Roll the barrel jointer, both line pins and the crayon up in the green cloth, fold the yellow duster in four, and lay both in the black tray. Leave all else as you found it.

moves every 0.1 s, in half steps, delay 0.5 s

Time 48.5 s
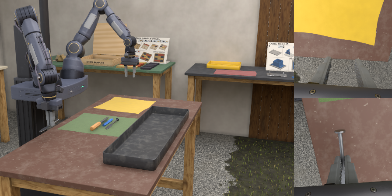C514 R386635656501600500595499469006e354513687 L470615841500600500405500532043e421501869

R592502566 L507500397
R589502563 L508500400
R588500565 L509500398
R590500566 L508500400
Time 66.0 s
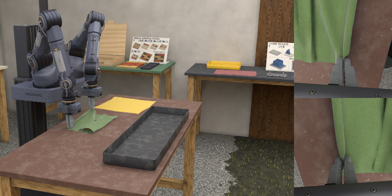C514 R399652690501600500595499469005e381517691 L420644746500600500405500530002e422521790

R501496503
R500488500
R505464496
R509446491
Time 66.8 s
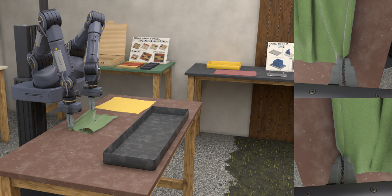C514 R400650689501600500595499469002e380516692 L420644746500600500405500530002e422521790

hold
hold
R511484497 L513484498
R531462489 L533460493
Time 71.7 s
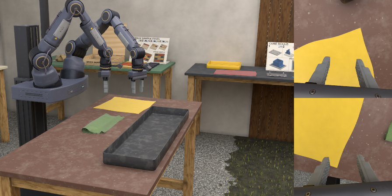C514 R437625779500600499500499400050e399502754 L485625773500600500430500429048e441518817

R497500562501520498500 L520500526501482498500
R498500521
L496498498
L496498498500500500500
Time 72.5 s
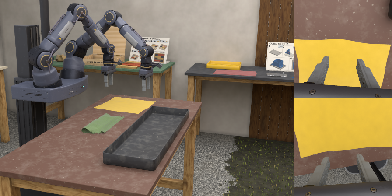C514 R437625817500600499460499408050e396509781 L497625789500600500460500408051e444519823

hold
hold
R498540499500498500500 L498540504500498500500
R498582499 L499582506
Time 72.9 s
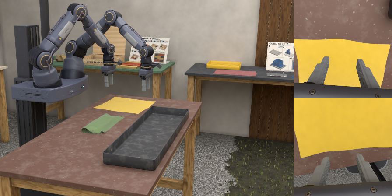C514 R437625817500600500460500408050e396509781 L496625789500600500460500408051e444519824

R501600498500498500500 L500600509502498501500
R502590501500498500500 L501588507500498500500
R498572499 L499572506
R498554499 L498554504
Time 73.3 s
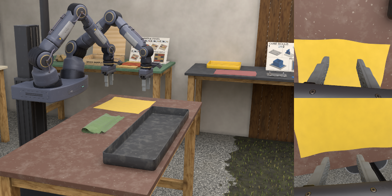C514 R437625817500600500460500408050e396509781 L496625789500600500460500408051e444519823

R498536499 L499536502
R498524499501500498496 L499522502501500498495
R497512501 L497512501
R496506500500500500490 L494508499500500500490
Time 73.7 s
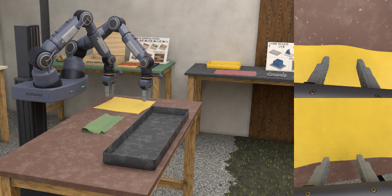C514 R437643816499600499461499408050e404520787 L497643791499600500462500408051e450529820

R494506499500500500490 L493508501
R494506499500500500494 L493508501501500503490
L493508501501500503493
R493506501500500500490 L490508502500500500490
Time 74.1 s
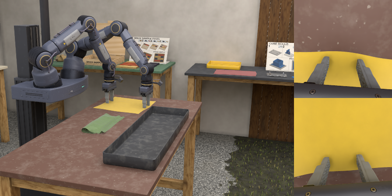C514 R438652817500600500461500408050e407526790 L497652791500600500462500408051e453535819

L490508502500500500490
R491506500500500500490 L490508502501500503490
R491506500500500500490 L492508503501500503490
R493506501500500500492 L492508503499500502490
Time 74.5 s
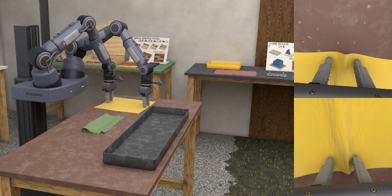C514 R437652817500600500461500408035e407526790 L497652791500600500462500408041e453535819

R491506500499500502492 L492508503500500500492
R491506500499500502494 L490508502502500501494
R494506499500500500494
R494506499500500500494
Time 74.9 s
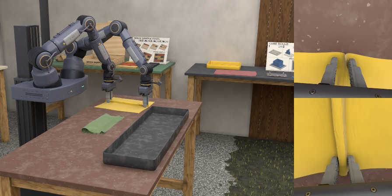C514 R437652817500600500461500408016e407526791 L496652791500600500462500408021e452534819

hold
hold
R494504499 L493504501
R494500499 L493502501
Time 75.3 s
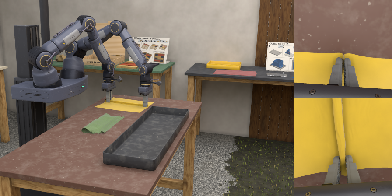C514 R436652817500600499461499408011e406526791 L496652792501600500462500408004e452534819

R494496499 L494496499
R495488497 L494488499499500502495
R496468500 L498468499
R496452500 L501452498
R496464500 L499464497
hold
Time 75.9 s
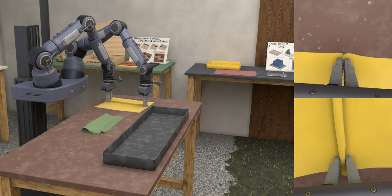C514 R436652817500600499461500408011e406525791 L496652792500600500462500408003e452533819

hold
hold
L498498499
hold
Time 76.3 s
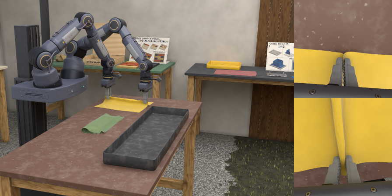C514 R436645817500600499461500408011e404521789 L496645792500600499462499408002e450530821

hold
hold
hold
R497498496
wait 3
R496464498 L498462499
R496428498 L498426499
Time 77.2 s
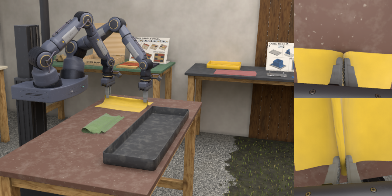C514 R435645817500600499461499408011e403520789 L496645792500600500462499408002e450529821

R496408500 L496406498
R496410500 L496410498
R498414499 L498412499
R499420497 L499418497
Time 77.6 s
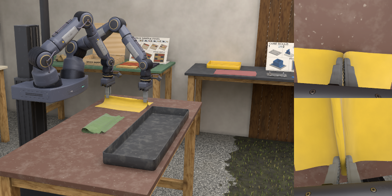C514 R435645817500600499461499408011e403520789 L496645792500600500462499408002e450529821

R495442493 L495442493
R492476485 L492478485
R488522471 L487522473
R485556460504500500500 L484554462504500497500
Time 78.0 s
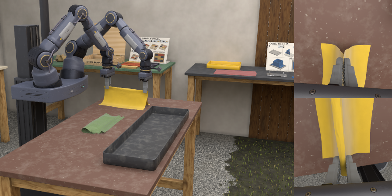C514 R435627817500600499461500408011e396510783 L495628792500600500462499408002e444519824

R480568453514500496500 L480566453513500493500
R477564449521500491500 L478564448521500491500
R475558448526500489500 L476560447526500489500
R476558447527500487500 L477558449529500488500
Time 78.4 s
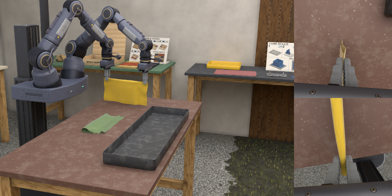C514 R435616816500600499461499408011e391504777 L495616790500600500462499408002e440514826

R478558448527500487500 L478558448527500487500
R478558448526500489500 L478558448526500489500
R478558448526500489500 L477556449526500489500
R480546456523500490500 L480550453524500488500
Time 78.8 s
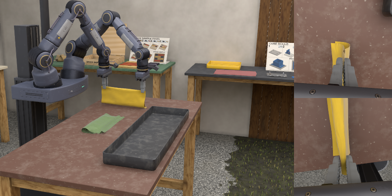C514 R431628806503600508462508408011e396505773 L491628781503600508462508408002e441520813

R487526477514500494500 L485532469515500492500
R496506495
hold
hold
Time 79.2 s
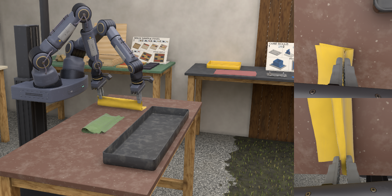C514 R426641795511596527463529412011e408511757 L487641770511595528464530412002e436533792

hold
hold
hold
R501500503 L501498503
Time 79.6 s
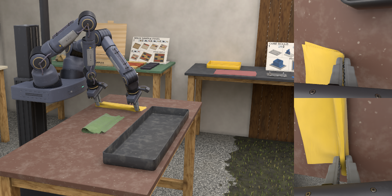C514 R424648789516591538465541416011e416520743 L484649763516591539466542416002e431544782

hold
hold
R497498501
hold
R499500502500500500517 L499500502500500500526
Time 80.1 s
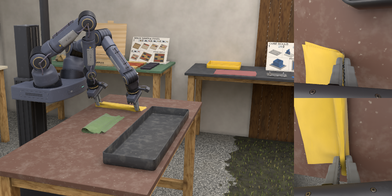C514 R424648789516591538465541416011e416520743 L484649763516591539466542416002e431544782

R502504501 L499502502
hold
R500502500
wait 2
R498482487500498500518 L492480489500502500500
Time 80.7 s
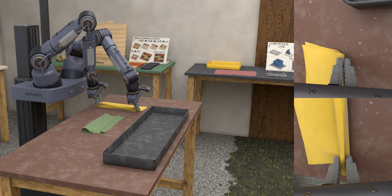C514 R424648789516591538465541416011e416520743 L484649764516591539466542416002e431544782

R496452464500496500500 L486446467500504500500
R493436458497488496509 L483428459498512504506
R493446474495476493500 L489434474498526508500
R497462494492468494505 L496446498497534510511
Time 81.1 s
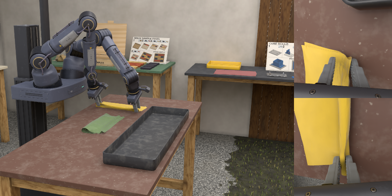C514 R425649789516591538465541416011e417520743 L484649764516591539466542416028e432544782

R499464502490464493500 L497448505494536511500
R500464500491462491505 L494450515494538511505
R503464499491462491500 L490458524496538512500
R508466497490464493505 L487468534497538510505
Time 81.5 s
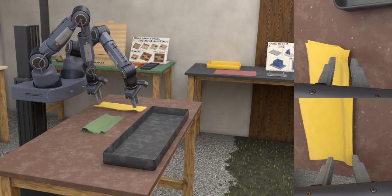C514 R424639783515591538472541413034e410513734 L482638757517591537459541418028e429540782

R515470497490464493500 L485480542494536511500
R521476495490464493506 L482488547494536511504
R526480493491464491500 L481494549496536512500
R529484493491464491505 L481498549497536510505
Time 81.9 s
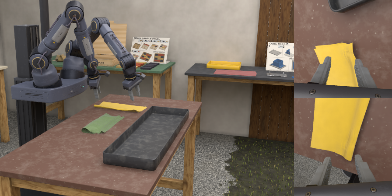C514 R424632782510593535498536407044e402508730 L481628759519594529435534432044e428528789

R531490492492464494500 L482498547497536510500
R533496493492464494504 L481498549496538512505
R533498493491464491500e517520484 L481498549494538511500
R533498493491464491500 L480498551494536511500
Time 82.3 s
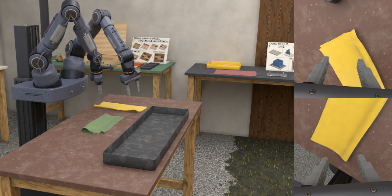C514 R428626781507595531526528408055e398506726 L478624768518596521417526451053e429517800

R534498491491464491500 L478498550496536512500
R534498491491464491500 L479498548496536512500
R534498491491464491500 L479498548496536512500
R531498492491466491500 L480498546495536509500
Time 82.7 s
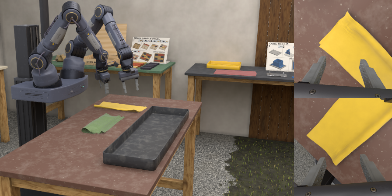C514 R435624779504596527551521416064e400508722 L474624778515598513405518476063e431511812

R532498490491466491500 L479498548495536509500
R534498491491464491500 L480496551496538512500
R534498491490464493500 L481496549496538512500
R526498493492472494500 L483498536495528509500
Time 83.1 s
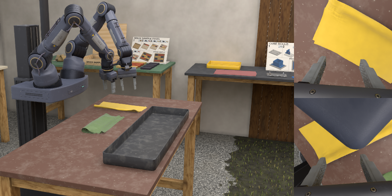C514 R443624777504598522573512433064e403512720 L470624788510599506400510502063e433507825

L490498519498514504500
R501498498 L496498503
hold
hold
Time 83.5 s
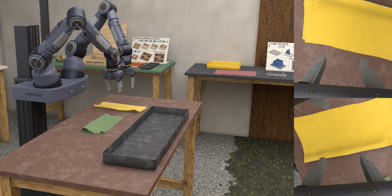C514 R450623775505598517589503454064e406516719 L466623799503600501404503529063e434506839

hold
hold
R497498501
hold
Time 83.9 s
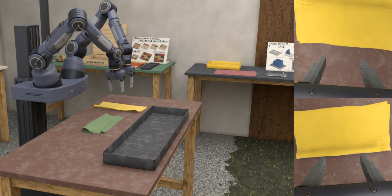C514 R453623774506599514593500462064e408517719 L465623802501600500408501538063e434506845

hold
R495542502500498500500 L488540489
R493586501 L480582478500498500500
R493606501500498500500 L482602479
R494594499 L488594485500498500500
R493576501 L490578493
R495556502 L494558499
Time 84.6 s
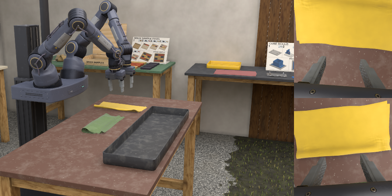C514 R453624774506599514592500462064e408517719 L465624802501600500408501538063e434506844

R497538501 L497540501
R498524499500498500496 L500526500500500500497
R497510501 L500510500
R497510501500500500490 L501508503498500499490
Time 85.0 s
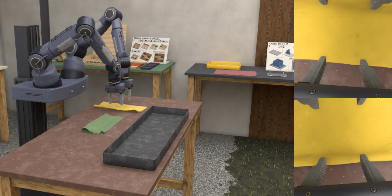C514 R452645774505599515593501463064e417527723 L462645798500600500407500537063e443516832

R499510502500500500490
R499510502500500500492 L500508504500500500490
hold
R499510502500500500490 L500508504500500500490
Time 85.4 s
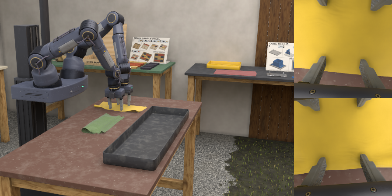C514 R451651774506599515593500464064e421531726 L461652798500600501407500537063e447522827

R498510504500500500490 L502508505498500499490
R498510504500500500490 L499508506498500499490
R500510504500500500490 L501508507500500500490
R501510503500500500490 L501508507500500500490
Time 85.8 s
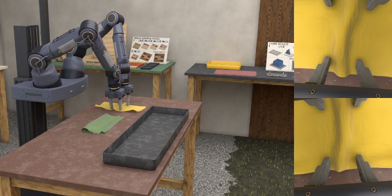C514 R452651775506599515593500464049e421532726 L461652798500600500407500537048e447522827

R500510504500500500490 L501508507500500500490
R498510504500500500490 L499508506500500500490
R496510503500502500490 L499508506500500500490
R497510501502500501494 L500508504500500500494
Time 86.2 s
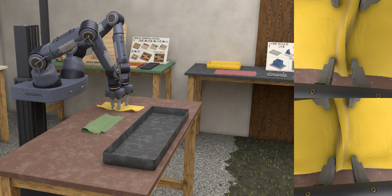C514 R452651775506599515593500464030e421532727 L462652799500600500407500537029e447522828

R497510501502500501494 L500508504500500500494
R497510501500500500495 L498508504500500500495
R497508501500500500495 L498506504500500500495
R497504501 L498502504500500500495
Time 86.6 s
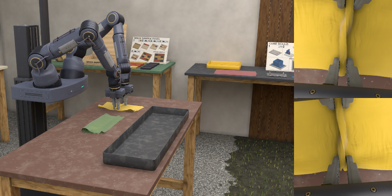C514 R452651776506599514593500464013e421532727 L462652799500600500407500537013e447522828

R497500501 L498498504
R496490500 L497490505
R498468499e488486485 L498466504
R498450499e480478478 L497448501
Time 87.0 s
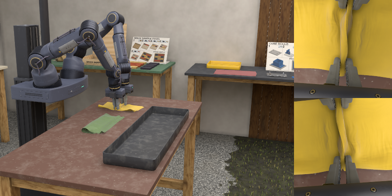C514 R452651776506599514593500464009e421532727 L462652799500600500407500537010e447522828

R496460498 L497460501
hold
hold
L499500502
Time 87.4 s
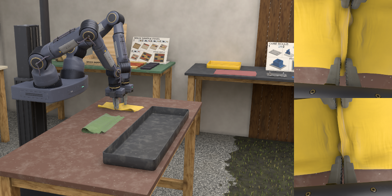C514 R452650776505599515593500464003e421531727 L462650800500600500407500537009e447521829

hold
L497500501500500500512
L497504501
L499508502
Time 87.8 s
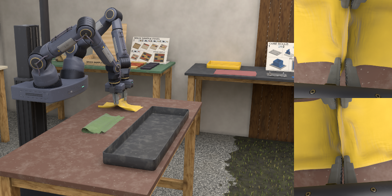C514 R452644776506599515593500464003e418528724 L462644800500600500407500537008e444516833

L499508502
L499506502
L498504499
L498502499501500498490
L498504499
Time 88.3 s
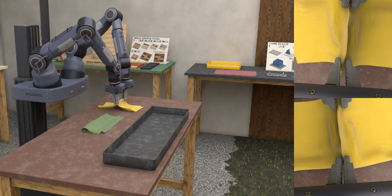C514 R452644776506599515593500464003e418528724 L462644800500600499407500537008e444517833

L498506499500500500480
L497506501
L497504501
hold
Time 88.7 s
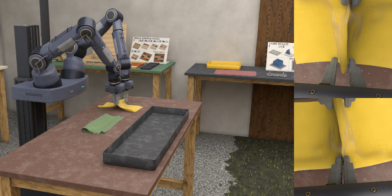C514 R452644776506599515593500463003e418528724 L462646800500600500407500537020e445518832

hold
hold
hold
L498494499
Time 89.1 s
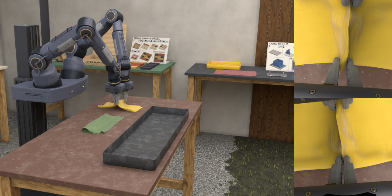C514 R452644776506599515593500464003e418528724 L462647800500600500407500537009e445518831

L498488499
L497482501
L497482501
L499488502
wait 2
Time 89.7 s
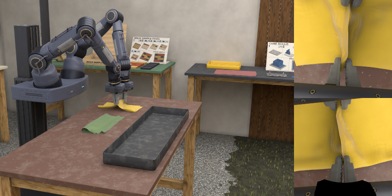C514 R452644776506599515593500464003e418528724 L462647800500600500407500537008e445518831

hold
hold
hold
L496500498
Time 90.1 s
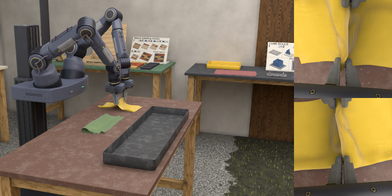C514 R452644776506599515593500464003e418528724 L462644800500600500407500537008e444516833

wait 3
L497502501500500500511
L497506501
L500508500
L505506498
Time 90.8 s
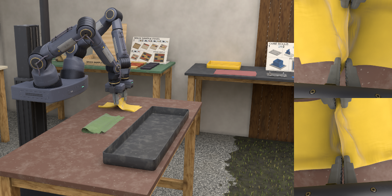C514 R452644776506599515593500464003e418528724 L462644800500600500407500537008e444516833

L503504499
L500502500500500500491
L498504499
L498506499500500500480
hold
